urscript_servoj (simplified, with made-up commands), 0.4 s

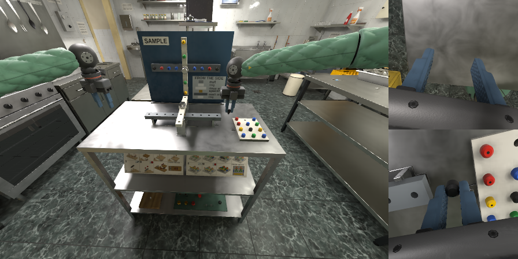R joints 122 39 -121 104 -69 75 -123, 771 -182 92, 0 -1 -100, -3 -100 1, 17. L joints 107 67 -94 106 99 -98 -149, 724 442 142, 0 0 -100, -14 -99 0, 50. Torso joints 538. Camera 149 3 431, 80 1 -61, 1 -100 0
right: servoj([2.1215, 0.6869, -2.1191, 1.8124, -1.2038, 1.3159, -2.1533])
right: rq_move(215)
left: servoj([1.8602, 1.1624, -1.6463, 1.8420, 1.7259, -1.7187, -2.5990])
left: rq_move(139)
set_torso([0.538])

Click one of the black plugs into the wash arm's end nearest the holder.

right: servoj([2.1213, 0.6076, -2.0882, 1.8119, -1.1740, 1.3070, -2.0814])
right: rq_move(255)
left: servoj([1.8606, 1.1616, -1.6462, 1.8434, 1.7257, -1.7188, -2.5969])
